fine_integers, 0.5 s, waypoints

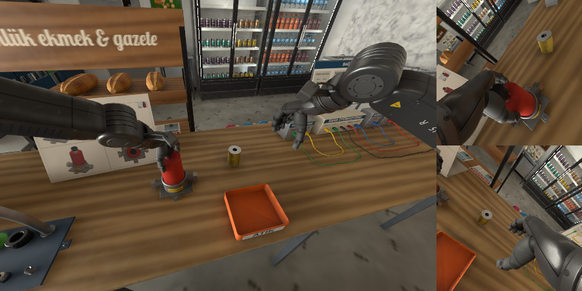R 508 -253 245, 0 0 -100, 98 21 0, 77, tips 15 1 124, 21 93 125, 4 93 125, -12 94 122, -27 95 107. L 540 108 142, 0 -1 -100, -94 35 0, 68, tips 14 -6 125, 21 -89 125, 3 -89 125, -13 -82 121, -28 -84 109. Base. Camera 178 -10 500, 76 -10 -64, -11 -99 2
50836,-25344,24533,-19734,-24430,38,7699,1521,105,12434,2103,9281,12535,405,9326,12530,-1242,9365,12167,-2724,9461,10700,53965,10825,14184,17924,-25706,75,6817,1378,-590,12481,2053,-8898,12540,331,-8916,12514,-1294,-8235,12127,-2755,-8424,10923,0,0,0

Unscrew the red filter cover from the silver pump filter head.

50778,-25400,24510,-19855,-24338,13,7687,1520,102,12431,2100,9232,12548,400,9321,12530,-1247,9329,12167,-2720,9495,10765,53955,10547,14276,27561,-15099,-72,5423,2010,-3863,12073,2009,-6785,12420,410,-7790,12384,-1243,-7889,12083,-2755,-8458,10920,-35,10,-1
